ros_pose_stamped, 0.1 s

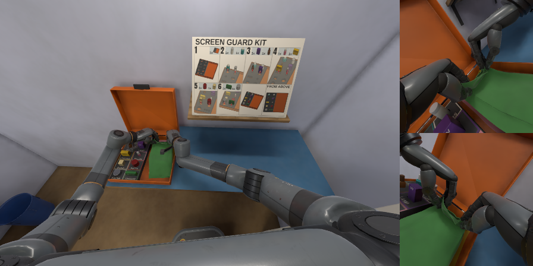R 624 137 65, 27 30 -91, 93 18 34, 0, tips 16 37 125, 24 51 125, 6 50 125, -13 47 121. L 635 221 60, 12 -29 -95, -73 62 -28, 0, tips 17 -38 123, 24 -54 124, 6 -54 124, -13 -49 121. Base. Head -5 50. Camera 127 -6 718, 64 -6 -77, -9 -100 0
right_pose: {position: {x: 0.6238, y: 0.1367, z: 0.0652}, orientation: {x: 0.607, y: 0.767, z: 0.208, w: 0.014}}
right_gripper: {position: 0.0000}
right_thumb: {thumb_x: 0.0160, thumb_y: 0.0368, thumb_z: 0.1247}
right_index: {index_x: 0.0238, index_y: 0.0506, index_z: 0.1250}
right_middle: {middle_x: 0.0056, middle_y: 0.0497, middle_z: 0.1248}
right_ring: {ring_x: -0.0126, ring_y: 0.0471, ring_z: 0.1211}
left_pose: {position: {x: 0.6353, y: 0.2214, z: 0.0599}, orientation: {x: 0.407, y: -0.900, z: 0.158, w: 0.006}}
left_gripper: {position: 0.0000}
left_thumb: {thumb_x: 0.0172, thumb_y: -0.0383, thumb_z: 0.1227}
left_index: {index_x: 0.0241, index_y: -0.0543, index_z: 0.1245}
left_middle: {middle_x: 0.0056, middle_y: -0.0537, middle_z: 0.1244}
left_ring: {ring_x: -0.0127, ring_y: -0.0487, ring_z: 0.1211}
base: {forward: 0.0000, left: 0.0000, turn_left: 0.000}
head: {pan: -0.087, tilt: 0.874}

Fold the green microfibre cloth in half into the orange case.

right_pose: {position: {x: 0.6259, y: 0.1356, z: 0.0640}, orientation: {x: 0.605, y: 0.768, z: 0.209, w: 0.016}}
right_thumb: {thumb_x: 0.0174, thumb_y: 0.0493, thumb_z: 0.1209}
right_index: {index_x: 0.0229, index_y: 0.0432, index_z: 0.1223}
right_middle: {middle_x: 0.0056, middle_y: 0.0468, middle_z: 0.1230}
right_ring: {ring_x: -0.0121, ring_y: 0.0471, ring_z: 0.1211}
left_pose: {position: {x: 0.6376, y: 0.2206, z: 0.0587}, orientation: {x: 0.407, y: -0.900, z: 0.159, w: 0.004}}
left_thumb: {thumb_x: 0.0179, thumb_y: -0.0440, thumb_z: 0.1209}
left_index: {index_x: 0.0241, index_y: -0.0488, index_z: 0.1225}
left_middle: {middle_x: 0.0056, middle_y: -0.0528, middle_z: 0.1230}
left_ring: {ring_x: -0.0128, ring_y: -0.0486, ring_z: 0.1211}
head: {pan: -0.085, tilt: 0.873}
